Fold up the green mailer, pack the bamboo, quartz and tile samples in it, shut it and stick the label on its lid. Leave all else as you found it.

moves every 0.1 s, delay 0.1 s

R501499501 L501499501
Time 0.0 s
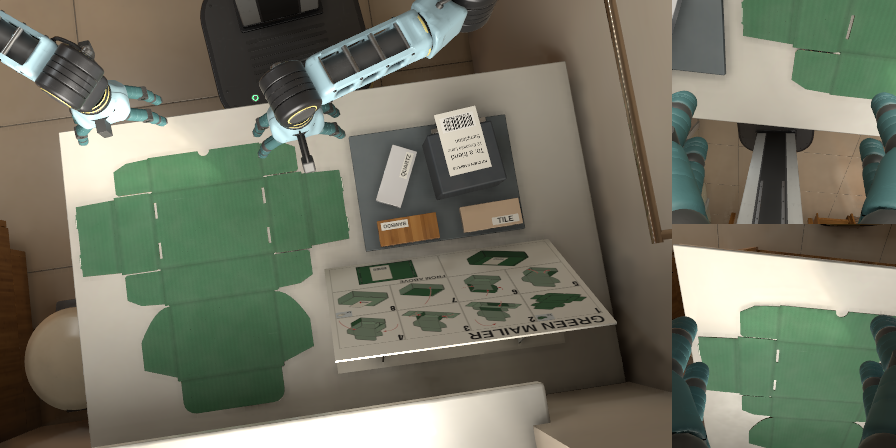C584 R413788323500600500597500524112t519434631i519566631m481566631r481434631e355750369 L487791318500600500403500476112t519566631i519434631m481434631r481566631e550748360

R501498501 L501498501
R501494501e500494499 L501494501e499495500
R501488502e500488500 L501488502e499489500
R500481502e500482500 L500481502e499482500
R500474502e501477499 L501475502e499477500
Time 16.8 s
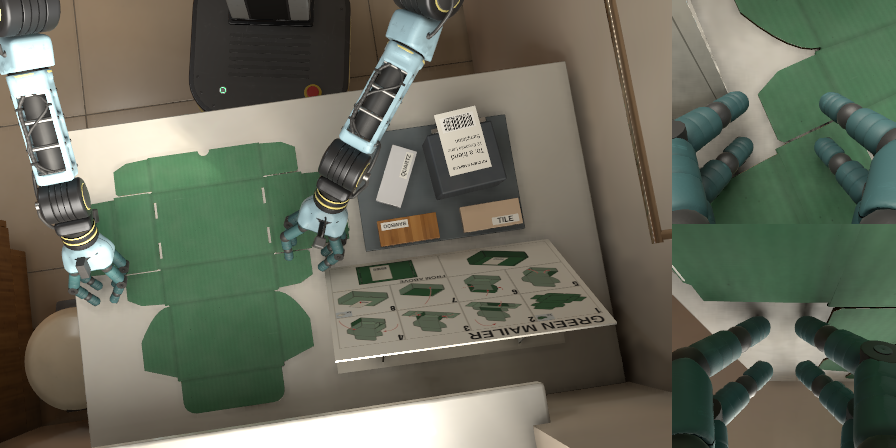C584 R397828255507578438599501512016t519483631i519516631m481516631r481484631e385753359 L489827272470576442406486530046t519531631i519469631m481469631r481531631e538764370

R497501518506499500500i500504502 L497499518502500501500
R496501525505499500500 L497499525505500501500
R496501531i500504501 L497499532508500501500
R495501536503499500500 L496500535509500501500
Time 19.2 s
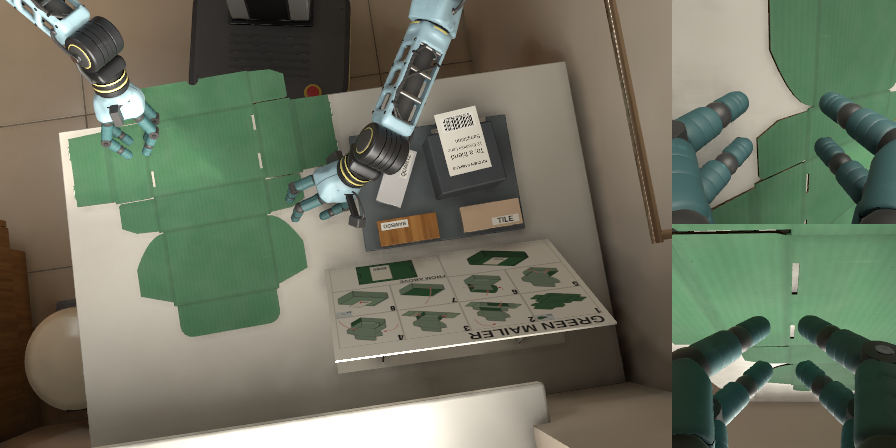C584 R414821325509584446599500516018t519483631i519517632m481516631r481484631e352760403 L490822290442575468425436483046t519531631i519469631m481469631r481531631e545766379

R532499553498500500500 L508500479504485516500
R532499553497500499500 L507500479504485516500
R526500543 L506501483503487512500
R516500527 L503500490501492507500
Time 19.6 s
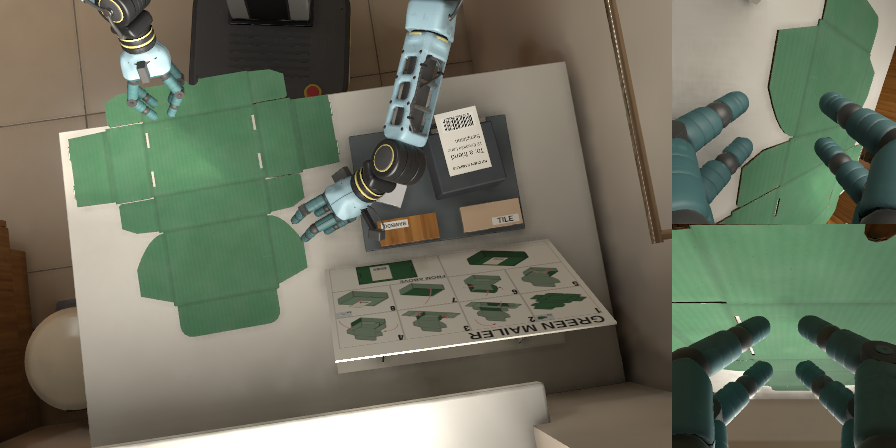C584 R425820342510582444599500517018t519483631i519517632m481516631r481484631e355763412 L492822282435566462443425468046t519531631i519469631m481469631r481531631e540767376

hold
hold
hold
L500500501500500500500
hold
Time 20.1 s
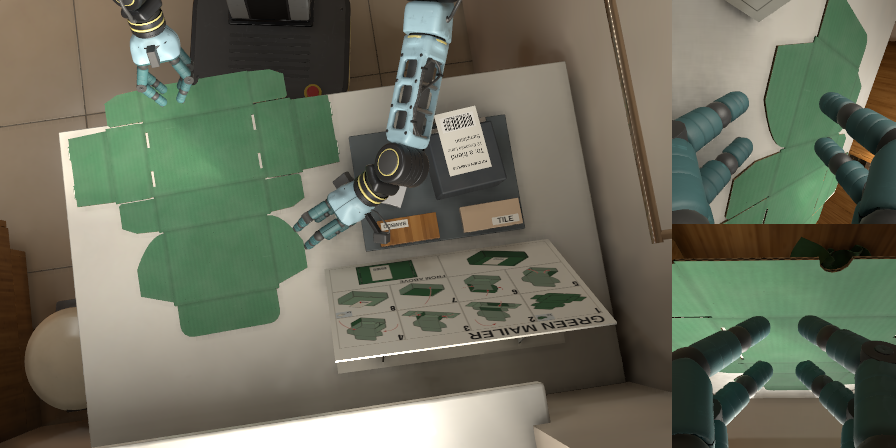C584 R427821345510582444599500517018t519483631i519517632m481516631r481484631e356763414 L493822281435564460445423466046t519531631i519469631m481469631r481531631e540767376

hold
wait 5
R500500500 L501499499 B499500500
R500500498 L501499497 B497499500
R501500494 L502499494 B494498500
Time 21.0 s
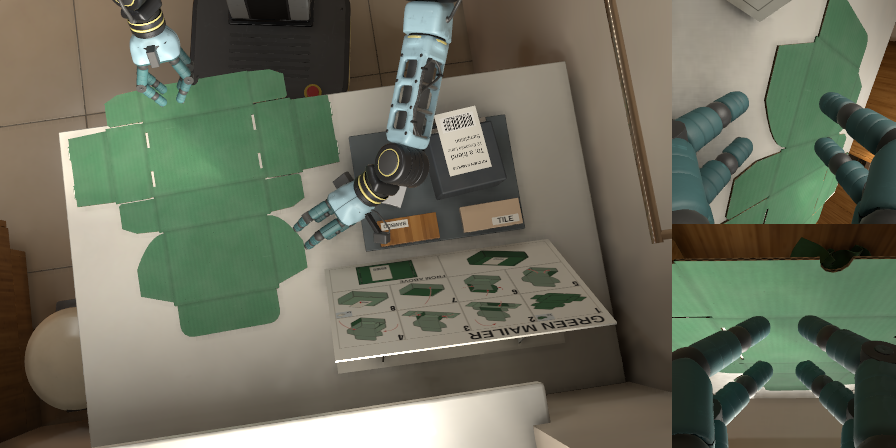C584 R427821345510582444599500517018t519483631i519517632m481516631r481484631e356763414 L493822281435564460445423466046t519531631i519469631m481469631r481531631e539767376

R502499491 L502498491 B490498500
R503499488 L502499489 B488498499
R504499486 L503498487 B487497499
R503500485 L503499486 B487497500
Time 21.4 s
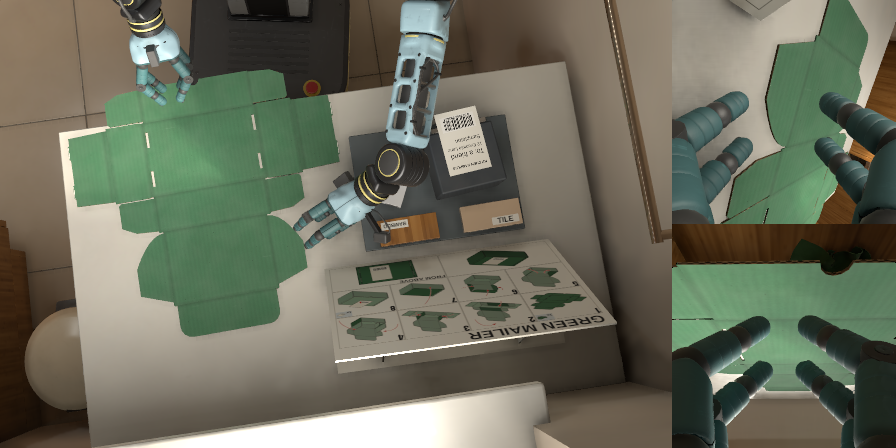C584 R426821346510582443599500517018t519483631i519517632m481516631r481484631e357765416 L493822281435564460445423466046t519531631i519469631m481469631r481531631e536765377

R502500485 L503499485 B487497500
R502499487 L503499487 B489498499
R502499491 L502499491 B492498499
R502499494 L502500494 B496499500
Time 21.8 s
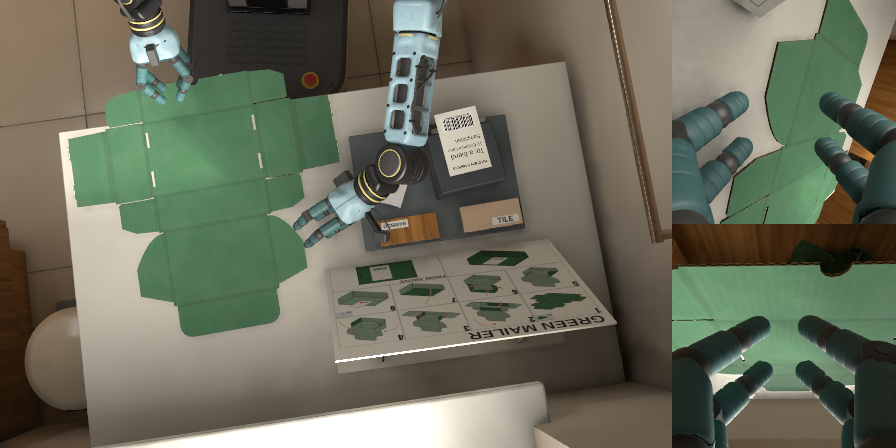C584 R426821346510582444599500516018t519483631i519517632m481516631r481484631e357766418 L492822281434564460445423466046t519531631i519469631m481469631r481531631e533763376

L501500497
hold
hold
hold
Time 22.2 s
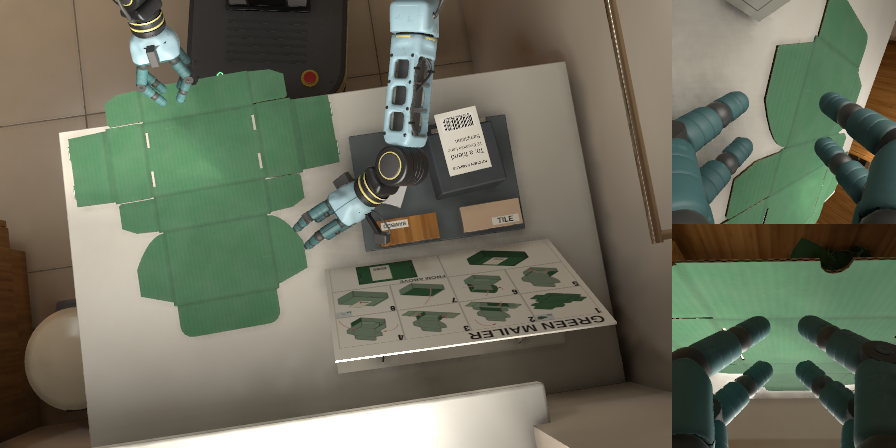C584 R427821345510582444599500517018t519483631i519517632m481516631r481484631e358766418 L493822281435564460445423466046t519531631i519469631m481469631r481531631e532762375

hold
R500514500 L492504499
R500527498 L486509496
R500531498 L486509496
